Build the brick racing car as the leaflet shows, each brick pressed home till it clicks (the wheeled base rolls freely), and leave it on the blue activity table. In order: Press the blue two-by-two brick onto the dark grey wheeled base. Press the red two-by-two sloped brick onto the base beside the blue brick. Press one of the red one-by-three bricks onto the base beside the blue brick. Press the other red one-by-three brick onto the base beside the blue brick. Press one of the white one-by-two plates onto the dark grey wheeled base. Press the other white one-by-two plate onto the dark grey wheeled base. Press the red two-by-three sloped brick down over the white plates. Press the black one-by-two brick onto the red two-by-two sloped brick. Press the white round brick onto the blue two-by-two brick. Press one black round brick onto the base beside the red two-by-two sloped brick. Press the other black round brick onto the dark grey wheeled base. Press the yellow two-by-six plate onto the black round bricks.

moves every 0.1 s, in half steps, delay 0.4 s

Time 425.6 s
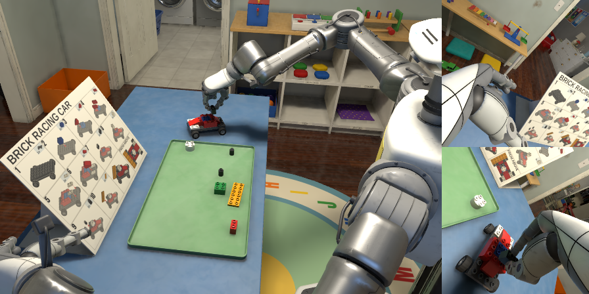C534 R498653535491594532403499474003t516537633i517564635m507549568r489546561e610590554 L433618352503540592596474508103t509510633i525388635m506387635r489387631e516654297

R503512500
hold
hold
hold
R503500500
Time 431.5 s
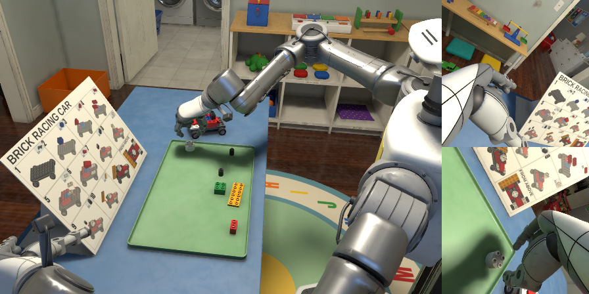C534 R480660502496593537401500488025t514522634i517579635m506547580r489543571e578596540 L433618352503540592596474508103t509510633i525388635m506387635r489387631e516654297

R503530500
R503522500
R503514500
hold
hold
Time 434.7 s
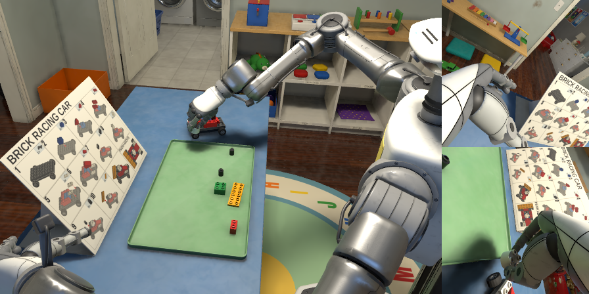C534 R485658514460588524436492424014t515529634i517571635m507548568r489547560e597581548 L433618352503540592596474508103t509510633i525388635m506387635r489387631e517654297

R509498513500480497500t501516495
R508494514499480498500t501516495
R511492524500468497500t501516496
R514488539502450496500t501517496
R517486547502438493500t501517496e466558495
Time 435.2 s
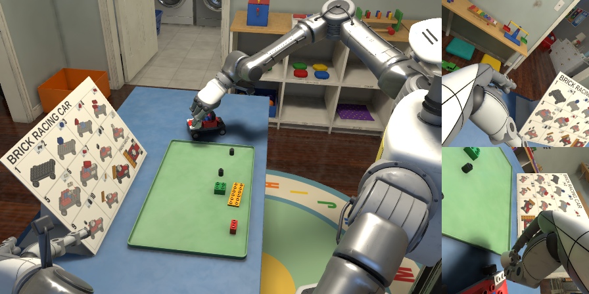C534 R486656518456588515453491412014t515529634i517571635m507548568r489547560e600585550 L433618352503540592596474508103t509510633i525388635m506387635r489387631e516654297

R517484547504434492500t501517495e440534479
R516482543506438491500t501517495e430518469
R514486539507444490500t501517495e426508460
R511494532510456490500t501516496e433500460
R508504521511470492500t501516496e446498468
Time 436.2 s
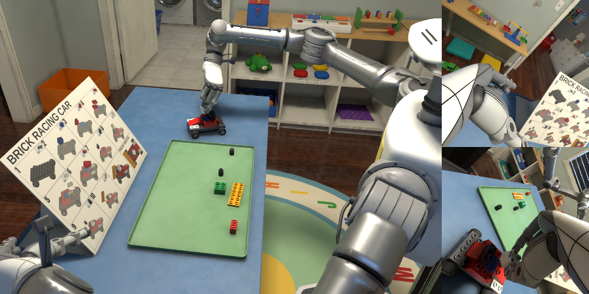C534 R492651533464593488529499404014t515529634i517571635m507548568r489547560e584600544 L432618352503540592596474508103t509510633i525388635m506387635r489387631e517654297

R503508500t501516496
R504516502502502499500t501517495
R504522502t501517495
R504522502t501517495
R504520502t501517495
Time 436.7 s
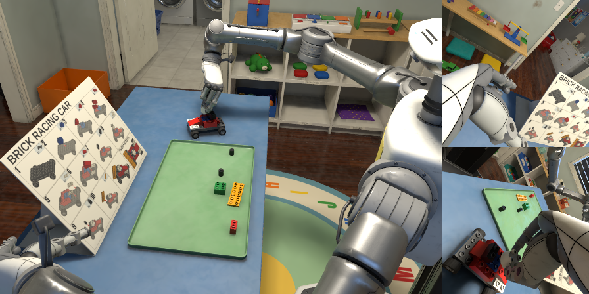C534 R492652533465593489529500404014t515529634i517571635m507548568r489547560e583600544 L433618352503540592596474508103t509510633i525388635m506387635r489387631e517654297

R506518501t501516495
R506514501t501516495
R503512500t501516496
Rt501517496
Rt501517496
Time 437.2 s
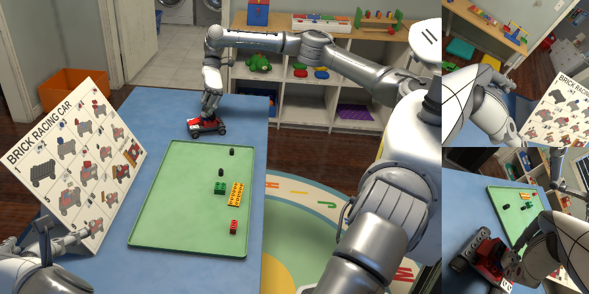C534 R493657534465593490529500404014t515529634i517571635m507548568r489547560e583603544 L432618352503540592596474508103t509510633i525388635m506387635r489387631e517654297

Rt501517496i502484496
Rt501517496
Rt501517495
Rt501517495i503483495
Rt501517496
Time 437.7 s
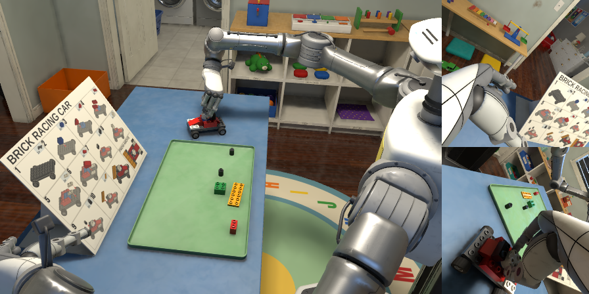C534 R493658534465593490529500404014t515529634i517571635m507548568r489547560e583604544 L433618352503540592596474508103t509510633i525388635m506387635r489387631e517654297

Rt501516496
Rt501516496
Rt501520494i503479493
R503506500t502525492i504475491
Rt502526491
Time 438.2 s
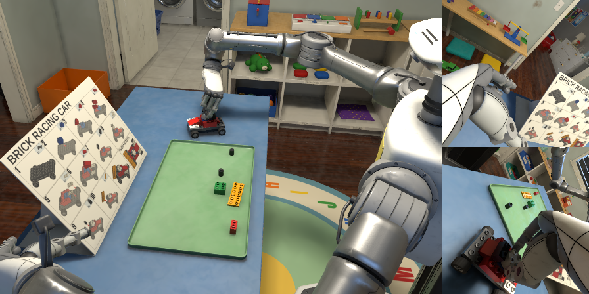C534 R493658534465593490528500404014t515529634i517571635m507548568r489547560e583604544 L433618352503540592596474508103t509510633i525388635m506387635r489387631e517654297

R503510500t502527491i504473490
R503512500t502527491
R503514500t502526491
R503516500t502526491
R503518500t502526491
R503518500t503526491
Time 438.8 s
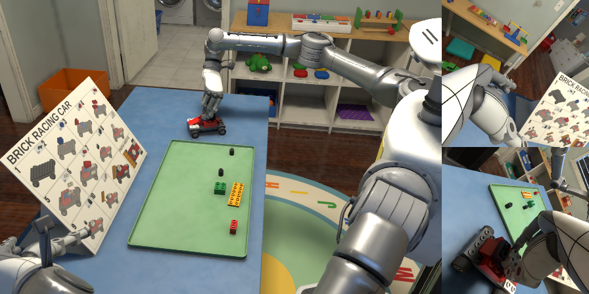C534 R493658534465593490528500404014t515530634i517571635m507548568r489547560e583604545 L433618352503540592596474508103t509510633i525388635m506387635r489387631e517654297

Rt503527491
R503514500t503527492i504474491
R503508500t503527492
R503502500t503527491
R503502500t502527491
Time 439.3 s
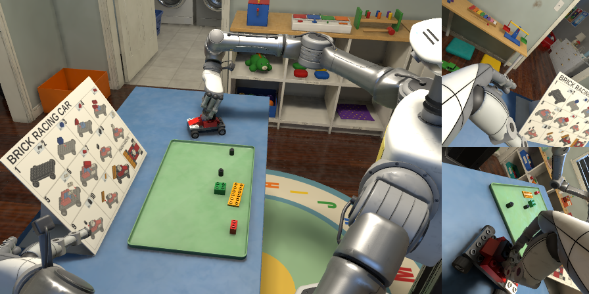C534 R493659534465593490528500404014t515529634i517571635m507548568r489547560e583605544 L433618352503540592596474508103t509510633i525388635m506387635r489387631e517654297

R503502500500500500500t502527491
Rt502527491
Rt503527491
Rt502519494i502481494
Rt500506499i500494499
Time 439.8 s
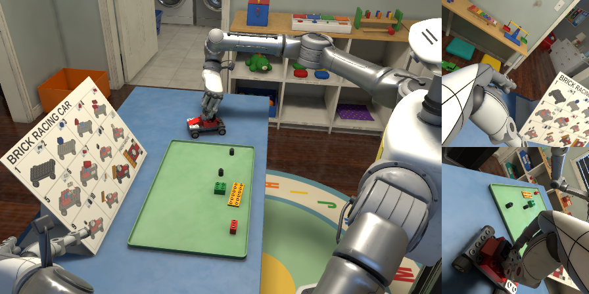C534 R493659534465593490528500404014t515530634i518571635m507548568r489547560e583605545 L432618352503540592596474508103t509510633i525388635m506387635r489387631e516654297

Rt500499500i500501500
hold
R503504500i501501500
Rt500499500
Rt500497500i501503500
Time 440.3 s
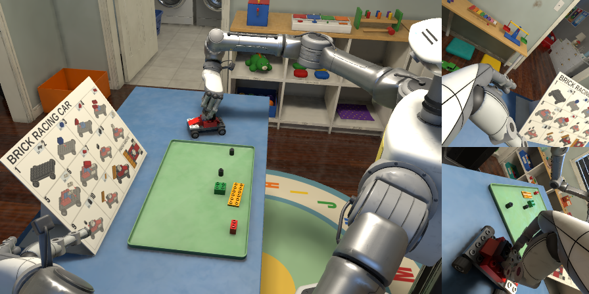C534 R493659534465593490528500404016t515528634i517572636m507548568r489547560e583605545 L433618352503540592596474508103t509510633i525388635m506387635r489387631e517654297

Rt499494500i500506500m500499504r500498504
Rt499495500i499507500m500499506r500499505
Rt500498500i499503500m500500506r500499506
R504494499m500500507r500499506
R504472499i499499500m500500506r500499505e496478495
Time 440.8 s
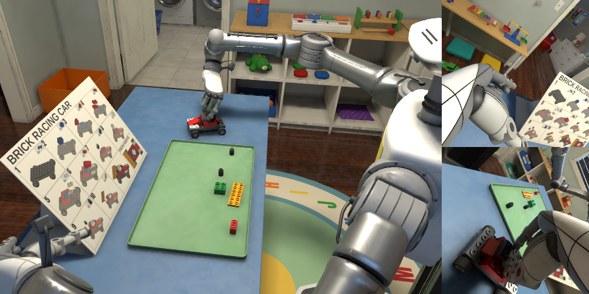C534 R493659534465593490528500404023t514524634i518578636m507547570r489546562e583605545 L433618352503540592596474508103t509510633i525388635m506387635r489387631e517654297

R509454488500502500500t500502500i499497499m500500505r500498504
R528460454500506500500t501505500i500494499
R550484419500510497500i500494500e560472531
R565510395500514497500r500500501e571476532
R569528387499514496500t500500501i500499500e561482525
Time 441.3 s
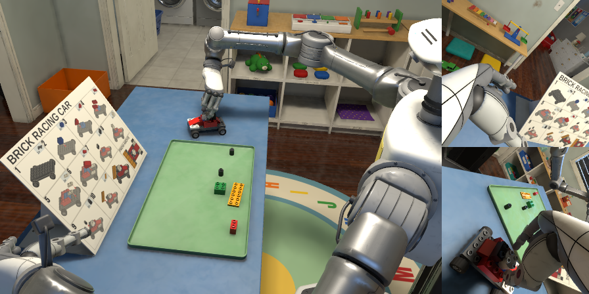C534 R494653532465593491527500404023t514524634i516578635m507547579r489544570e585601545 L432618352503540592596474508103t509510633i525388635m506387635r489387631e516654297

R568536390498514497500t500504499i500496499m500500499r500500499e546490518
R561532401498512497500t500501500i500498500m500500501r499500500e534490512
R549526422498510497500t500501500i499500500r499500500e519490506
R534518445499508498500t500504499i500497499m500500499r500500499
R519512471t500501500i499500500m499500500r501500500
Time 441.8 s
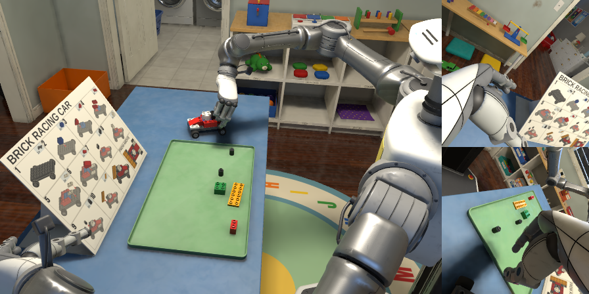C534 R508656508467594496516501401016t515528634i517573635m507547580r489543571e601595552 L433618352503540592596474508103t509510633i525388635m506387635r489387631e516654297

Rt500502500i500498500m500500499
Rt500505499i501495499m500500498r500501498
Rt500499500i500501500m500500501r500500501
Rr500500501
Rt499496501m500500502
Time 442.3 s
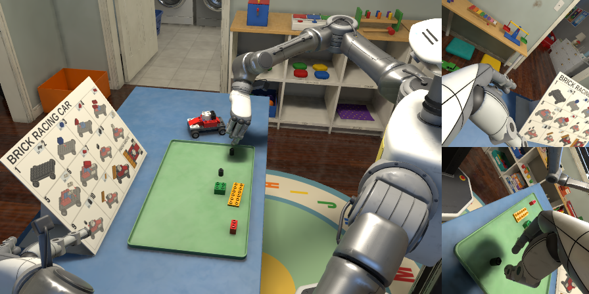C534 R515660495468595498511501401012t515531634i516571635m507547579r490543571e604593553 L432618352503540592596474508103t509510633i525388635m506387635r489387631e516654297

R503512500498496501500
R501528502498492501500
R501538502498490501500
R503538500
R503532500
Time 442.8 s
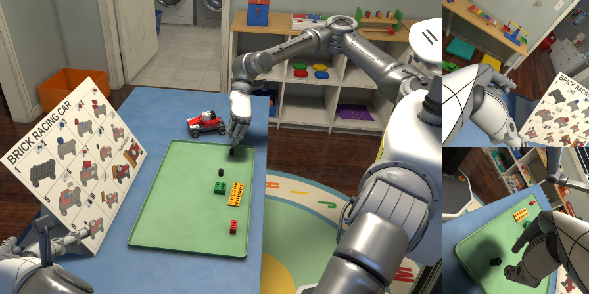C534 R515660495468595497512500401014t515529634i517572635m507547580r489544571e604594553 L433618352503540592596474508103t509510633i525388635m506387635r489387631e516654297

R503526500
R503518500
hold
hold
Rt500501500
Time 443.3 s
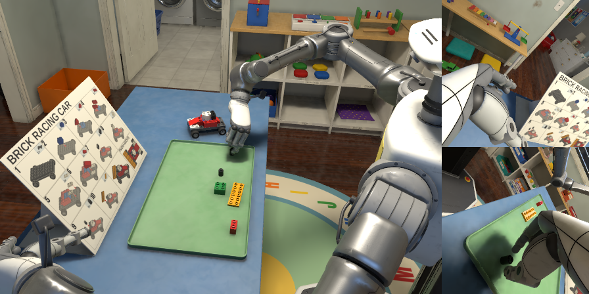C534 R515670495468595495516500401014t515529634i517572635m507547580r489544571e602600553 L433618352503540592596474508103t509510633i525388635m506387635r489387631e516654297

Rt501505500i500497500
Rt501506500i500496500
hold
Rt501504500i500496500
Rt501504500i500496500
Ri500496500
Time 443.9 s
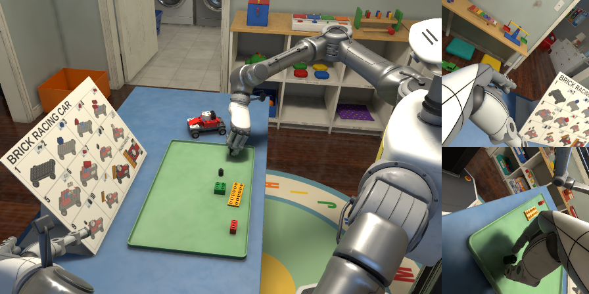C534 R515670495468595495516500401008t516534634i517569635m507547580r489544571e602601554 L433618352503540592596474508103t509510633i525388635m506387635r489387631e516654297

Rt500499500i500499500
Rt500504499i500496499m500500499r500500499
Rt500508497i501492497m500500496r500500497
Rt501509497
Rt500509498i501492498m500500496r500500497
Rt500508498m500500497r500500497
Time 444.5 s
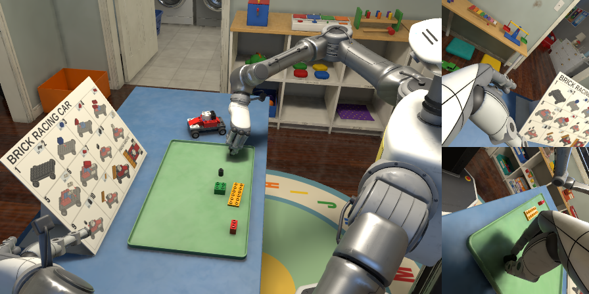C534 R515670495468595495516500401004t516536634i517566636m507547580r489544571e602601554 L433618352503540592596474508103t509510633i525388635m506387635r489387631e516654297

Rt500508498m500500497r500500497
Rt500508498m500500497r500500497
hold
R501490502t500508498m500500497r500501497e499490498
R502472503e500476497
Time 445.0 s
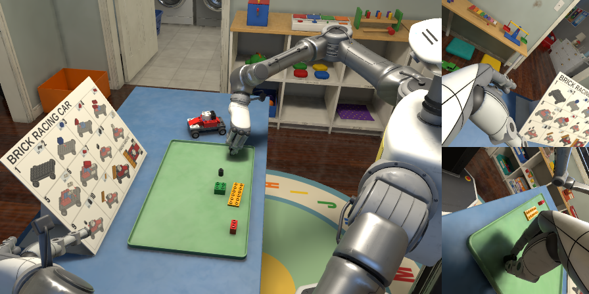C534 R515670495468595495516500401002t516538634i517565635m507547575r489544566e602601554 L433618352503540592596474508103t509510633i525388635m506387635r489387631e516654297

R498458524500512500500t500508497m500500497r500501497
R490456554500528500500
R484460586498542501500t500508497m500501497r500501498
R481468606498552501500
R481474609500556500500e539472506
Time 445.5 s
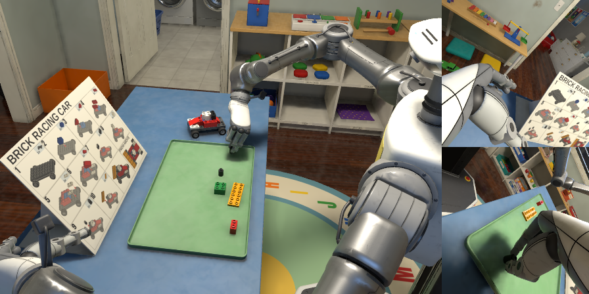C534 R515666496468595495515500401002t516538634i517565635m507548571r489545563e603597554 L432618352503540592596474508103t509510633i525388635m506387635r489387631e516654297

R480478601500552500500t500508498r499501500e528470501
R484486579501542502500
R490498557501530502500
R495504534501516502500
hold
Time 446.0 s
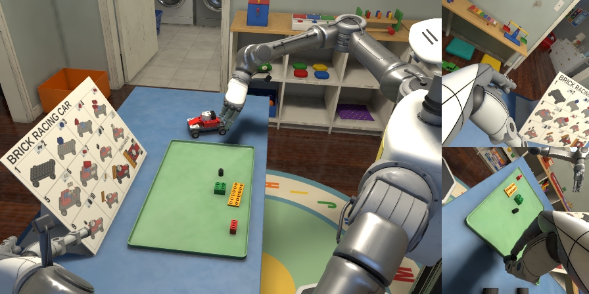C534 R510657521469595508473499404003t516538634i517565635m507549568r489546560e614590556 L433618352503540592596474508103t509510633i525388635m506387635r489387631e517654297

R501502502500502500500
Rt500508498
Rt500508498
R503508500503500500500t500508498
R506516501t500508498
